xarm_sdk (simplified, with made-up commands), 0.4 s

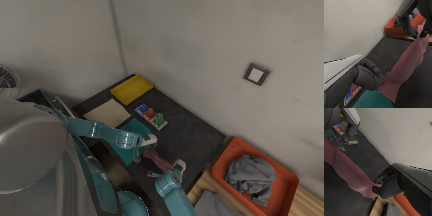R 419 -91 147, 0 0 -100, 94 34 0, 0, tips 16 42 122, 21 57 124, 4 58 124. L 383 86 148, 0 0 -100, -100 -7 0, 0, tips 17 -41 123, 21 -56 125, 4 -55 124. Base. Camera 227 -239 903, 37 53 -76, 83 -56 1
right.set_servo_cartesian([418.8, -90.5, 147.0, 179.8, 0.0, 109.9])
right.set_gripper_position(2)
right.move_thumb(15.6, 42.0, 122.5)
right.move_index(21.3, 56.6, 124.4)
right.move_middle(4.4, 57.7, 124.4)
left.set_servo_cartesian([383.3, 86.5, 147.6, 180.0, -0.1, -86.1])
left.set_gripper_position(0)
left.move_thumb(16.7, -41.1, 122.9)
left.move_index(21.3, -55.7, 124.5)
left.move_middle(3.9, -54.9, 124.5)
base.move(0.0, 0.0, 0.0)

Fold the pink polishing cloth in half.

right.set_servo_cartesian([418.7, -90.5, 146.9, 179.9, 0.0, 109.9])
right.set_gripper_position(0)
right.move_thumb(15.7, 47.0, 120.6)
right.move_index(20.9, 52.0, 122.7)
right.move_middle(4.4, 57.0, 124.5)
left.set_servo_cartesian([383.5, 86.4, 147.2, 180.0, -0.1, -86.1])
left.move_thumb(16.5, -47.1, 120.9)
left.move_index(20.9, -50.9, 122.7)
left.move_middle(4.1, -52.7, 123.5)
base.move(0.1, 0.1, 0.0)
